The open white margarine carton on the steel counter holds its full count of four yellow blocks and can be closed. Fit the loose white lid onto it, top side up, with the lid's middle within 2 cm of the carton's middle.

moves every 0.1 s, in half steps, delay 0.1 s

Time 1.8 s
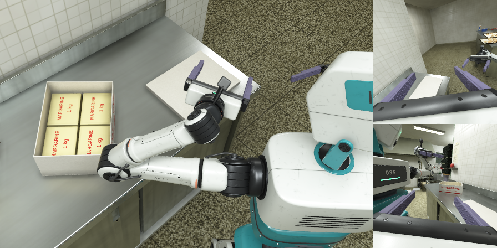C554 R619728455409507460461514591128e710754420 L544683428529529591595505468128e473719373

hold
L486498510498504499500
L467496523497508498500
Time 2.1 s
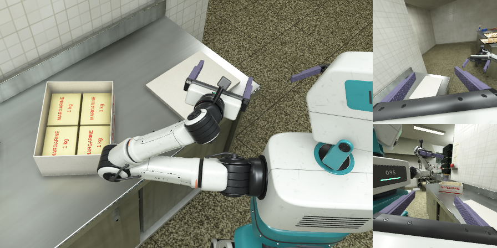C554 R619728455409507460461514591128e710754420 L544683428530529591594505468128e473719373

L444496541494514498500
L426496553492518497500
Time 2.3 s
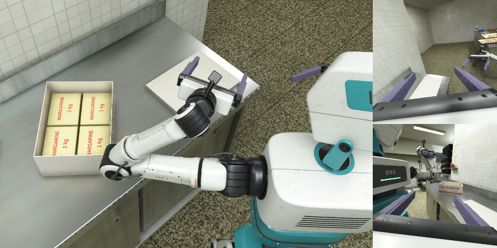C554 R619728455409507460461514591128e710754420 L539682432534530589593504464128e474723376

L420500561491522496500
L419508565491522496500
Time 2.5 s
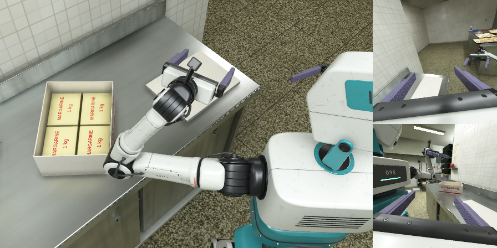C554 R619728455409507460461514591128e710754420 L530682438541533585590501456128e476729381

L423516568490522497500
L427524571490524497500
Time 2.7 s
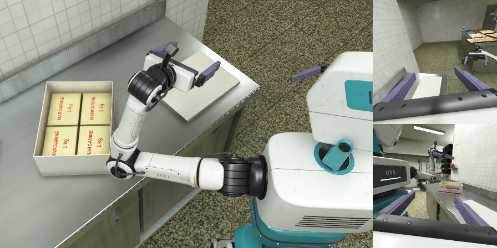C554 R619728455409507460461514591128e710754420 L522683445550535579585497448128e477733383

L438536574490524497500
L450550575490524497500
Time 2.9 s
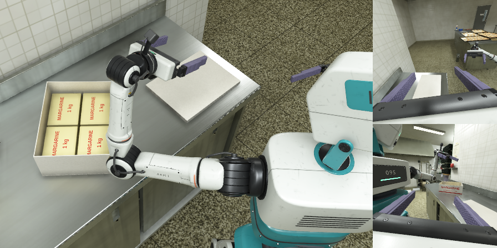C554 R619728455409507460461514591128e710754420 L514687453558538572579494439128e477733384

L462562574490524500500
L475574570492524501500
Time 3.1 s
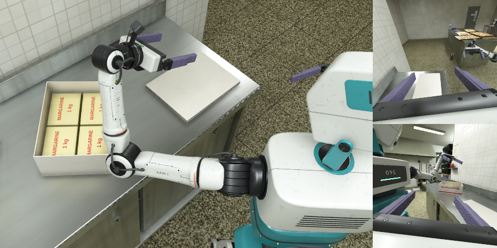C554 R619728455409507460461514591128e710754420 L509693461565540564573490432128e477732384

L488584565493520503500
L503590561492518504500
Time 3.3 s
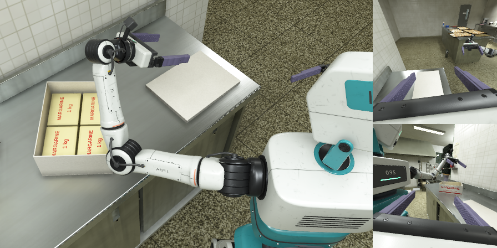C554 R619728455409507460461514591128e710754420 L507701468571543556566488426128e477731386

L514592556493514507500
L523594551495512507500
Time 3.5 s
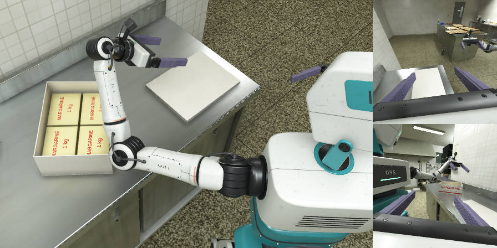C554 R619728455409507460461514591128e710754420 L508711475574545550561487422128e479732389

L528596547495510507500e522534531
L532596545494508508500e525536527
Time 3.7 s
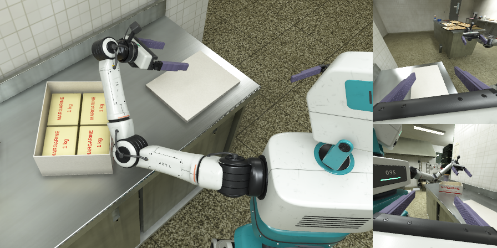C554 R619728455409507460461514591128e710754420 L511722480575548546557487419128e481735393

L536596543496506509500
L538596539495504511500
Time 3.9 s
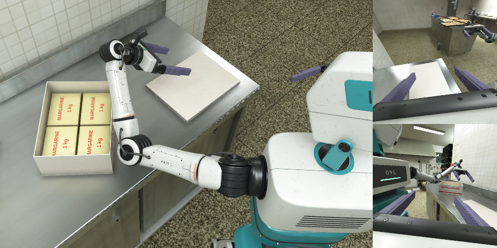C554 R619728455409507460461514591128e710754420 L514733485575551542555487418128e484739396

L538594539496500512500
L540594541496498512500
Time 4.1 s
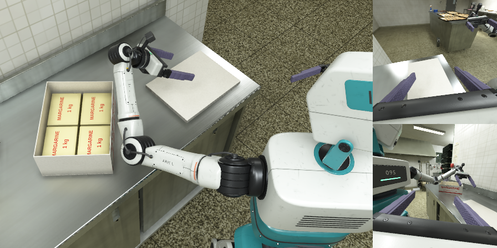C554 R619728455409507460461514591128e710754420 L519743489573555540555488417128e486742398

L539594542497496515500
L535592547496494517500
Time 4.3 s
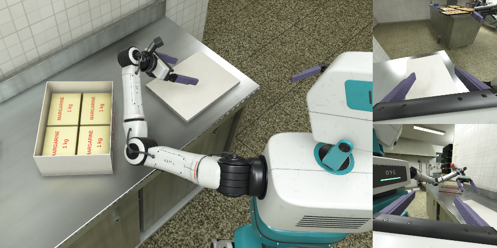C554 R619728455409507460461514591128e710754420 L523754494570559540556489418128e488745400

L527586551495488521500
L518576557495482524500
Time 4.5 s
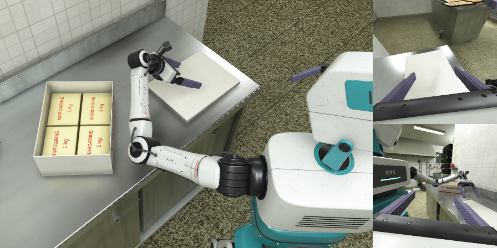C554 R619728455409507460461514591128e710754420 L527764499565564541558492419128e491748402

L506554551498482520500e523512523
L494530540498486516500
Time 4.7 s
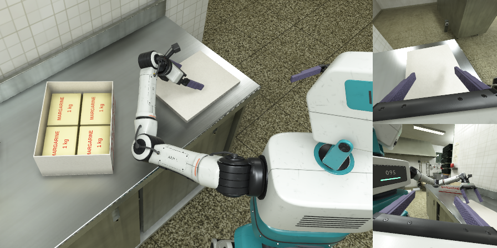C554 R619728455409507460461514591128e710754420 L529771505556570544564496424128e493749404

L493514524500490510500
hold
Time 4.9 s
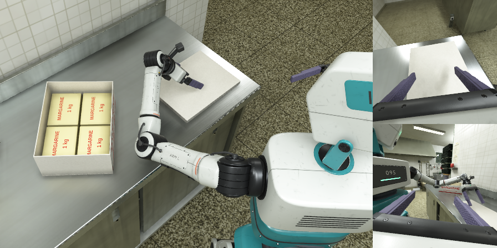C554 R619728455409507460461514591128e710754420 L528774509551573546568499427128e495750407

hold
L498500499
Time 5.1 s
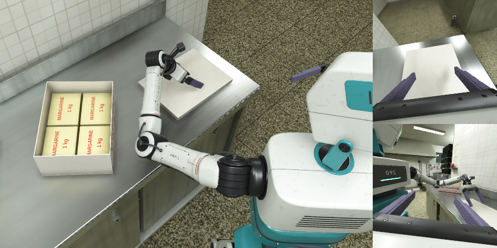C554 R619728455409507460461514591128e710754420 L528774510549573546569500427128e496750407

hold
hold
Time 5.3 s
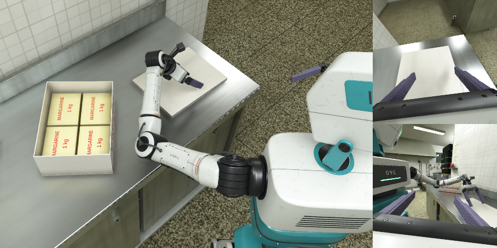C554 R619728455409507460461514591128e710754420 L527774509549573547569500427128e495750407

L489504509499502502500
L471510524499506502500
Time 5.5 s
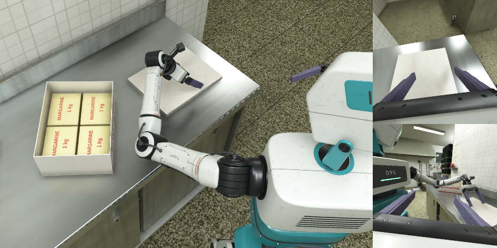C554 R619728455409507460461514591128e710754420 L527774510549574546569500427128e495750407

L463520535500508500500
L464530541500506500500
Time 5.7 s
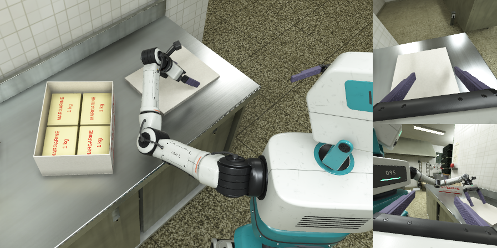C554 R619728455409507460461514591128e710754420 L523776513550574545567500425128e497748410

L479536534499504502500
L496538519
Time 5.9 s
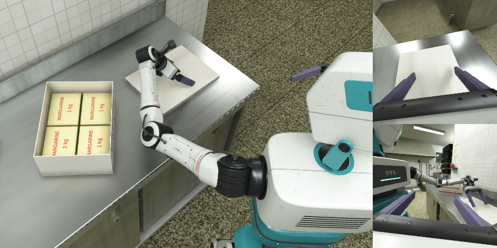C554 R619728455409507460461514591128e710754420 L520779517552574543565499424128e499746415

L502530494502498501500
L498514464502492501500
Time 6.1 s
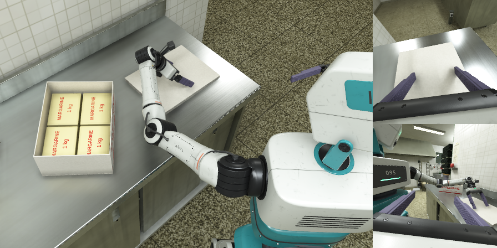C554 R619728455409507460461514591128e710754420 L520783519552574543564500423128e502745417

L495514435499488502500
L494514415499488502500
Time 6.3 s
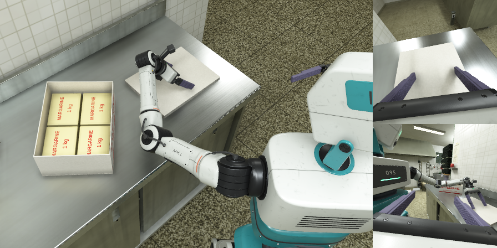C554 R619728455409507460461514591128e710754420 L520783514550573546567500426128e499748413

L492514404496486502500e449524393
L492514401496486502500
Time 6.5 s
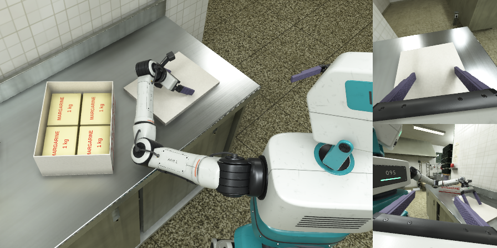C554 R619728455409507460461514591128e710754420 L519783505548573549571500430128e493752402

L491514403496486502500
L492514401496486502500e461486392
